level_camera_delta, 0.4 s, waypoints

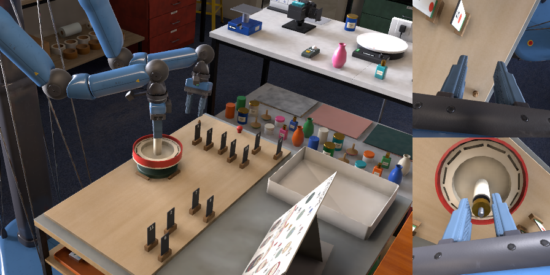R -114 906 1434, 1 100 0, -14 1 99, 33. L 8 963 1680, -12 94 -32, -93 0 37, 41. Base. Camera 1066, 3 54 84, 100 -6 0

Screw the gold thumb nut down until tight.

R499500500499400500500 B500500500
